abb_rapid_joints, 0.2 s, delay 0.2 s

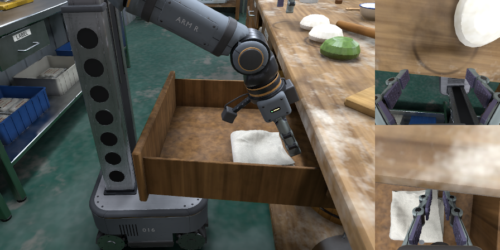R joints -23 34 84 39 -34 -4, 380 -420 713, 47 0 -88, -4 -100 -2, 22. L joints 22 0 78 0 -99 0, 532 216 855, 0 0 -100, 0 -100 0, 106. Torso joints 805. Camera 164 -908 1079, 0 84 -54, 100 -1 -3
T_ROB_R: MoveAbsJ [-23.2,34.1,83.9,39.3,-33.8,-3.9], vmax, fine, tool0;
T_ROB_R: g_MoveTo 22.1;
T_ROB_L: MoveAbsJ [21.6,0.0,77.6,-0.1,-99.2,0.0], vmax, fine, tool0;
T_ROB_L: g_MoveTo 106.0;
Set_torso [804.8];

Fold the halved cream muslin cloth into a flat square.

T_ROB_R: MoveAbsJ [-16.0,28.8,69.6,54.0,-28.9,-28.2], vmax, fine, tool0;
T_ROB_R: g_MoveTo 25.1;
